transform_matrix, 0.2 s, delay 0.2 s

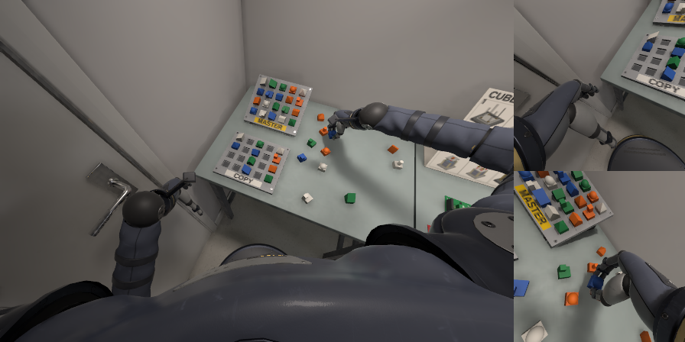R 538 -393 83, 1 0 -100, 99 -11 1, 23, tips 15 28 124, 24 66 125, 6 66 125, -10 41 57, -21 40 52. L 355 154 93, -5 -32 -95, -91 -37 17, 96, tips 15 12 123, 21 -106 124, 4 -106 125, -13 -107 122, -28 -104 102. Base. Camera 114 -12 653, 47 -8 -88, -17 -99 0
right matrix: 0.110 0.994 0.006 0.538 0.994 -0.110 -0.004 -0.393 -0.003 0.006 -1.000 0.083; gripper: 0.023; thumb: 0.015 0.028 0.124; index: 0.024 0.066 0.125; middle: 0.006 0.066 0.125; ring: -0.010 0.041 0.057; little: -0.021 0.040 0.052
left matrix: 0.401 -0.915 -0.047 0.355 -0.872 -0.366 -0.324 0.154 0.279 0.171 -0.945 0.093; gripper: 0.096; thumb: 0.015 0.012 0.123; index: 0.021 -0.106 0.124; middle: 0.004 -0.106 0.125; ring: -0.013 -0.107 0.122; little: -0.028 -0.104 0.102
base: 0.000 0.000 0.000

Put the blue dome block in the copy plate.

right matrix: -0.208 0.978 -0.001 0.531 0.978 0.208 0.004 -0.271 0.004 0.000 -1.000 0.085; gripper: 0.008; thumb: 0.016 0.043 0.120; index: 0.023 0.058 0.123; middle: 0.006 0.058 0.123; ring: -0.010 0.043 0.056; little: -0.021 0.041 0.051
left matrix: 0.402 -0.915 -0.047 0.355 -0.872 -0.366 -0.324 0.154 0.279 0.171 -0.945 0.093
